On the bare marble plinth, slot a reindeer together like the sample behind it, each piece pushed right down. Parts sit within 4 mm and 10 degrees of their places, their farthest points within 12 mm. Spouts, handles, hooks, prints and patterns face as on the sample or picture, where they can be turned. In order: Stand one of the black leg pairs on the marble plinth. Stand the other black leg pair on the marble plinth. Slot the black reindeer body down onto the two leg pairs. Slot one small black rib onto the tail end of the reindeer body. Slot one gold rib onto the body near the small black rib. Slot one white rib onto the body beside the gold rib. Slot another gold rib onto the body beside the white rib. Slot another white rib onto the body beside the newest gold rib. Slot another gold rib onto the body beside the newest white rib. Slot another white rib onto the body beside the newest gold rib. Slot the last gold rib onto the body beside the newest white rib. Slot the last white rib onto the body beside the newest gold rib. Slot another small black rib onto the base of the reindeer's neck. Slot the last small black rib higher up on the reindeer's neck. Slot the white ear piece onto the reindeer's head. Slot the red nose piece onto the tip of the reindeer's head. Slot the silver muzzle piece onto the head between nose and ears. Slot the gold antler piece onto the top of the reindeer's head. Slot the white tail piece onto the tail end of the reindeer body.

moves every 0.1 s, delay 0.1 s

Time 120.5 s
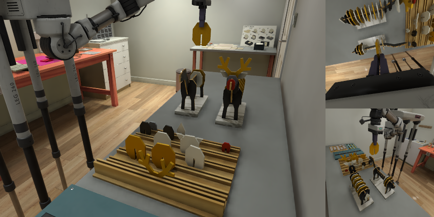C525 R543522505500600499462499408004e460498520

R500521548501499500500
R500530542
R500538535
R500545524500500500500
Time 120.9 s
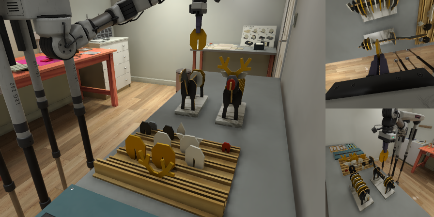C525 R542533525500600500463500407004e457504526

R500548514
R500544506
R500536502
R500527500
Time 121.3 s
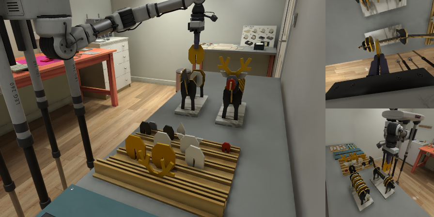C525 R542552531500600500462500407004e454514531

R500520500
R500512500
R500508499
R500506499
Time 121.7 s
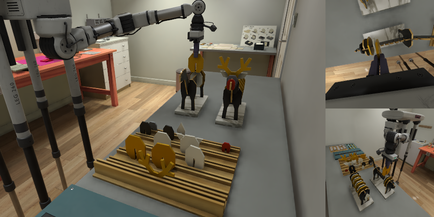C525 R542560531500600500462500407004e454517533

R500505500
hold
hold
hold
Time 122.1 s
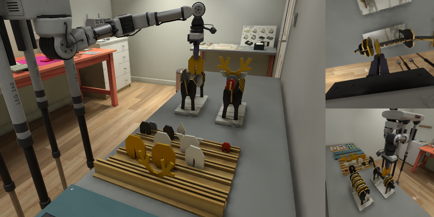C525 R542562531500600500463500407004e453518533

R501501500
R501504500
R501507500
R500509500
R500514500
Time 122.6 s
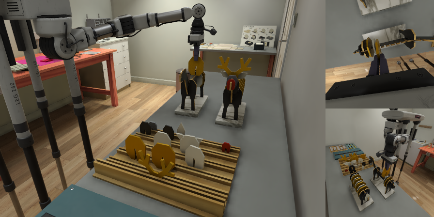C525 R542564531500600500462500407004e454519533

R500520500
R501527500
R501530501
R500530501
